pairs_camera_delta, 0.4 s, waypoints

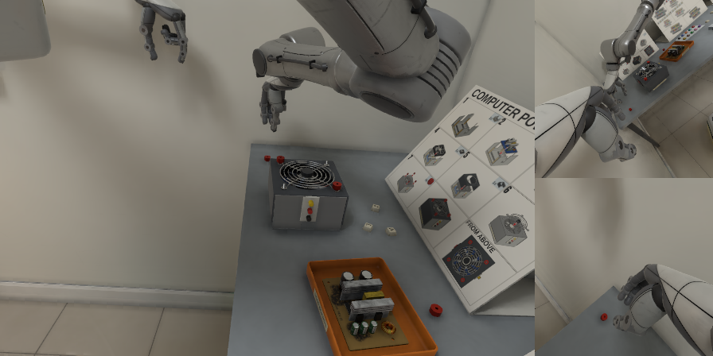R 9 -145 876, -8 84 53, -28 -53 80, 28, tips 15 29 134, 25 73 135, 7 72 135, -11 44 71. L -236 -289 794, -7 86 50, -99 -10 5, 31, tips 13 -18 134, 16 -84 136, 7 -47 80, -11 -43 71. Base. Camera 438, 7 -86 -50

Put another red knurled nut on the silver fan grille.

R: position x=-6 y=+36 z=+43 rotation rx=+1.4 ry=-13.5 rz=-7.6 grip=+1 thumb thumb_x=+0 thumb_y=+0 thumb_z=+0 index index_x=+0 index_y=+0 index_z=+0 ring ring_x=+0 ring_y=+0 ring_z=+0 | L: position x=+0 y=+0 z=+0 grip=-1 thumb thumb_x=+0 thumb_y=+0 thumb_z=+0 index index_x=+0 index_y=+0 index_z=+0 middle middle_x=+0 middle_y=+0 middle_z=+0 ring ring_x=+0 ring_y=+0 ring_z=+0 | base forward=+0 left=+0 turn_left=+0.0
